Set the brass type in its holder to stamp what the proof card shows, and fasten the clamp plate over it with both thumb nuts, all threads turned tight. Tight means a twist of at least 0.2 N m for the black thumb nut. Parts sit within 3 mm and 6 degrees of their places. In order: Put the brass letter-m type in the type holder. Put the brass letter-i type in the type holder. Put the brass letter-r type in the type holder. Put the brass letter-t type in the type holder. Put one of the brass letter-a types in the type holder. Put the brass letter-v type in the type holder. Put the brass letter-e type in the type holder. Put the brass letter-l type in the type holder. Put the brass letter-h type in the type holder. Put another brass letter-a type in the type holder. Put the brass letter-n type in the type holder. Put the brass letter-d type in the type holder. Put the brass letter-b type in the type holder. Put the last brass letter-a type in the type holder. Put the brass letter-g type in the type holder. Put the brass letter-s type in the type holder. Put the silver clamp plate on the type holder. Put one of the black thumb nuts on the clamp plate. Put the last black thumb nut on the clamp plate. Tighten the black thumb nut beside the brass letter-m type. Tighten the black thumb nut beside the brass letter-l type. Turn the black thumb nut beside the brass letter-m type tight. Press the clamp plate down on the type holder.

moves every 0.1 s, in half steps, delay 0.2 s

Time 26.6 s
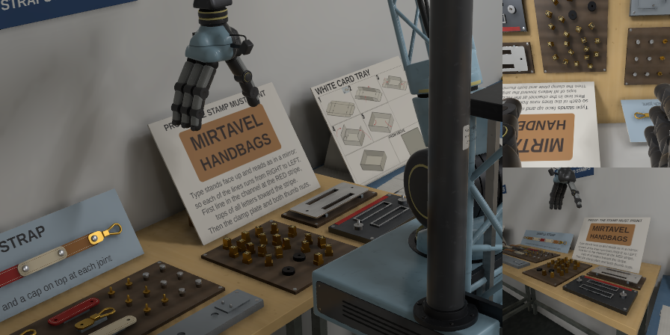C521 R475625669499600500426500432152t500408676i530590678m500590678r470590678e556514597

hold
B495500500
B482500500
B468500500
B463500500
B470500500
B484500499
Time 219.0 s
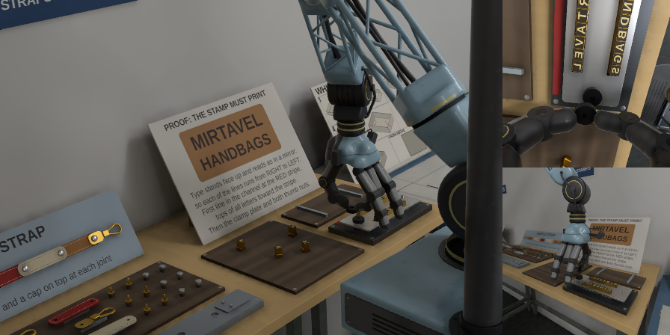C521 R548691683499600500580501440018t500477658i530601673m500519660r470600674e526537607

R594500591501472498500
R589500585500474500500
R578500574502474501500
R559498555502480501500
R539500537502486501500
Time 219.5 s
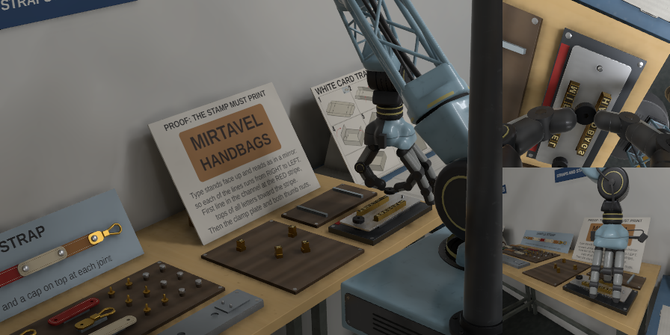C521 R572691706500600500593500463018t500477658i530601673m500519660r470600674e539544627

R520510518
R507518506
R500522500
R498518499
R500510500
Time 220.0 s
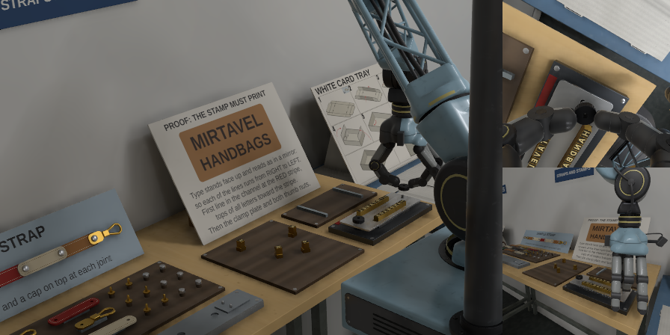C521 R577694711499600500595501469018t500477658i530601673m500519660r470600674e543547633

hold
hold
R498500499500498500500
R496500499
R496502501
R498504499
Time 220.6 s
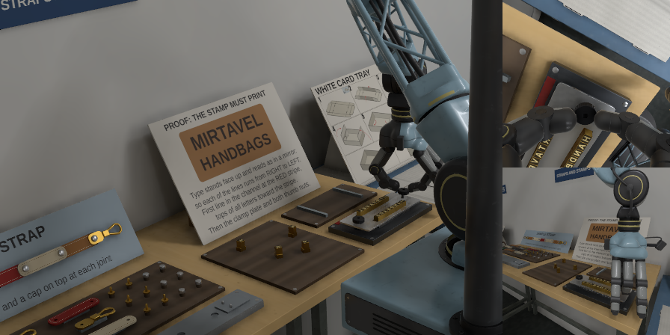C521 R577695711499600500595501469018t500477658i530601673m500519660r470600674e542548634

R500508500
R500510500
R500508500
R498506499
hold
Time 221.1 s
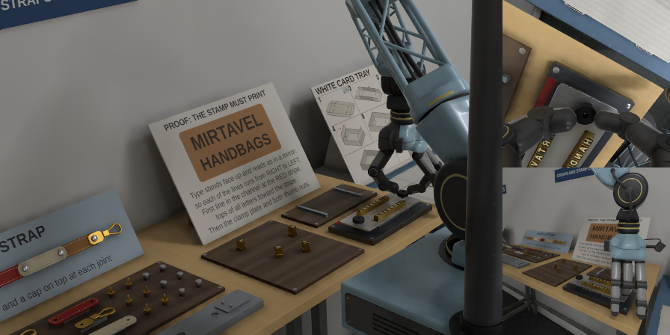C521 R577697711499600500595501469018t500477658i530601673m500519660r470600674e542549635

hold
R500504500500514500500
R500504500500532500500e475514499
R498504499500554500500
R498504499500572500500
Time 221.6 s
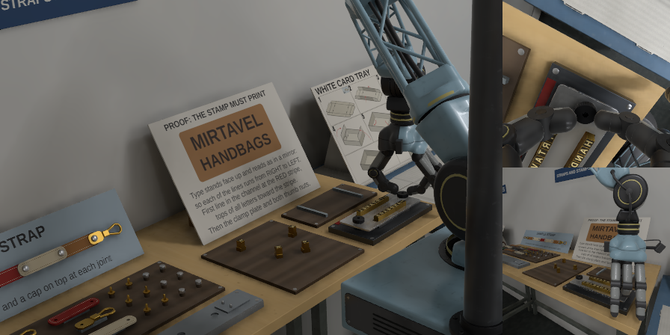C521 R577697711499600500593501463018t500477658i530601673m500519660r470600674e540550635

R498504499500582500500
R498504499500580500500
R498504499500564500500
R500504500500544500500
R500502500500522500500
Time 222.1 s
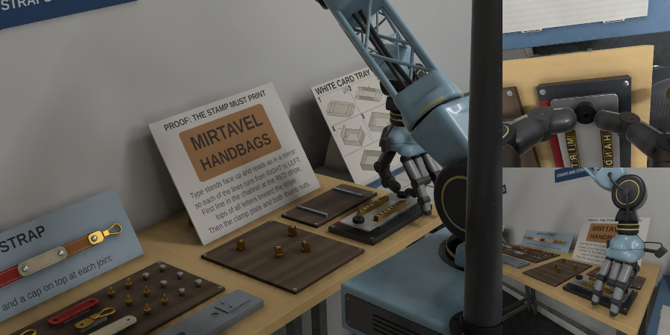C521 R577697711499600501551501414018t500477658i530601673m500519660r470600674e531555634

hold
R500502500500502500500
hold
hold
Rt500502499m500495498
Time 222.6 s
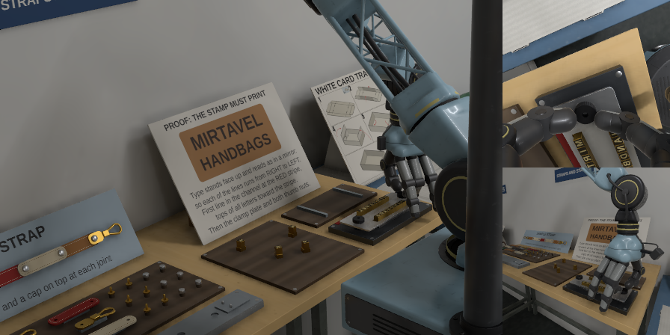C521 R576697711499600501538501407018t500477658i530601673m500519660r470600674e529556634

Rt500501500m500498500
Rt500499500m500501500
hold
Rt500498500m500502500
R500502500
Rt500496500m500504500
Rm500504500
Ri500508496m500504500r500508495
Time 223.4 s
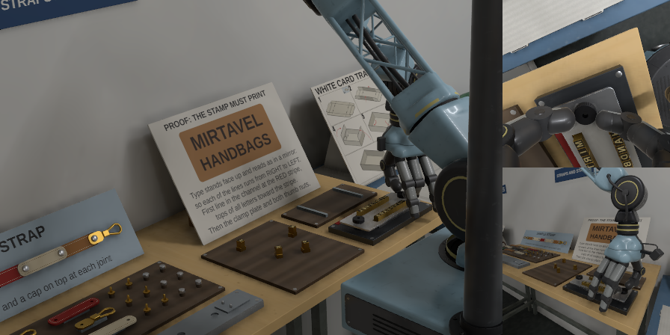C521 R576698711499600501538501407023t500475658i530601673m500521660r470600674e529556634

Rt500499500i500515491r500516490
R500498500i500516489r500516490
R500486500i500514489r500513491
R500472500i500510492r500510492
R500464500r500507494
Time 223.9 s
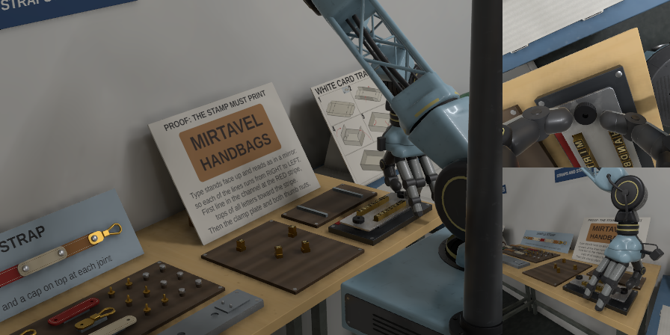C521 R576697711499600501538501407029t500473658i530617663m500525660r470617663e529556633

R500468500i500503497
R500482500i500502499r500502498
R500494500
R500498500r500501499
hold
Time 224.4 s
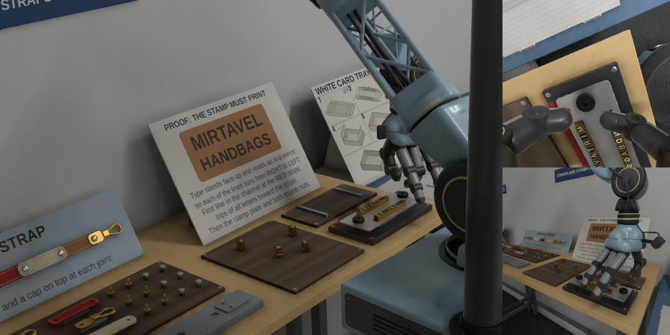C521 R576691711499600501538501407029t500472658i530625657m500525660r470624657e530553630

Rt500506505i500501499m500494502r500502498
Rt500507508
Rt500508507m500494502
Rt500511504i500501499m500494502
Rt500513501m500494502
Rt500515500m500494502
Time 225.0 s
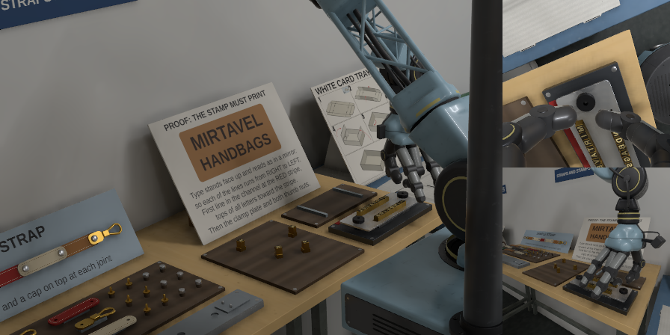C521 R576690711499600501538501407018t500478665i530626656m500520662r470626655e530553630

Rt500512499m500493501
Rt500507500m500493502
Rm500493501
Rt500503500m500493501
Rt500503500m500493501
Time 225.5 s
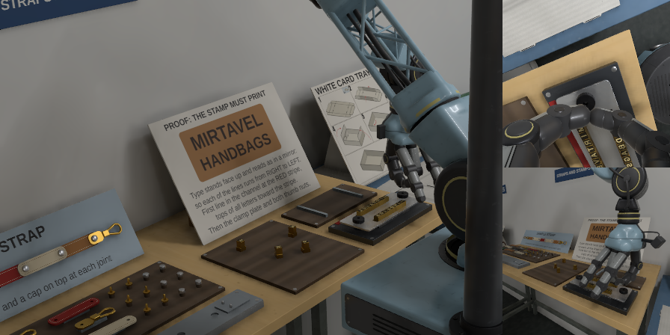C521 R576690711499600501538501407000t500493667i530626655m500512667r470626655e530553630

Rt500503500m500493501
Rt500503500m500493501
R500500500498498499500t500501501m500493501
R500500500498488499500t500499503m500494501
R500498500500474500500t500497504m500496502
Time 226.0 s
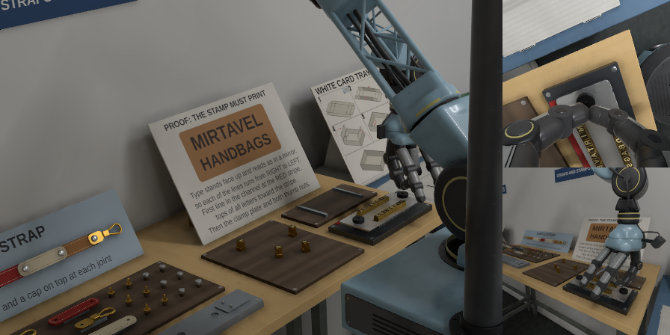C521 R576690711499600501538501407000t500491671i530626655m500511672r470626655e529553631

R501498498502452501500t500497503m500498502
R501500498500430500500m500500502
R500500500500414500500m500501502
R499498502500408500500
R500498500500406500500
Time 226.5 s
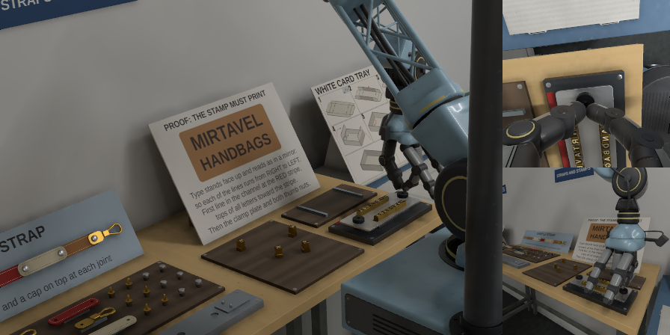C521 R576690711500600500573501431000t500487675i530626655m500510677r470626655e537548631

R500500500500402500500
R500500500500400500500e544480501
R500500500500402500500
R499500498500402500500
R500500500500402500500
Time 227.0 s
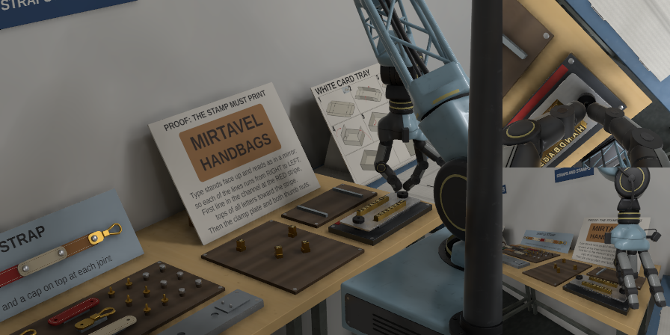C521 R577690711500600500599500515000t500487675i530626655m500511678r470626655e549542631

R502500499500402500500
R500500500499402502500
R500500500499400502500
R500500500500398500500
R500500500500398500500
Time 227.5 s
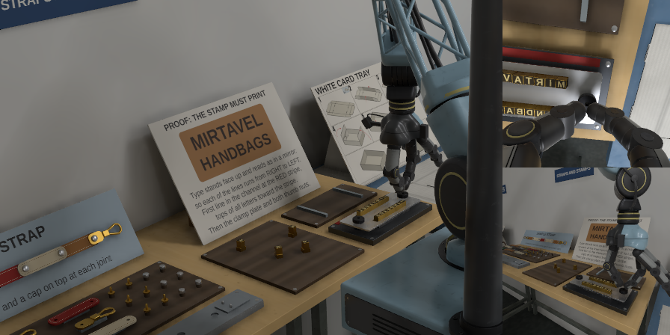C521 R577690711500600501547500588000t500487675i530626655m500511678r470626655e562538632

R500498500500398500500
R502500501500398500500
R501500498500396500500
R501500498500396500500
R500500500500398500500
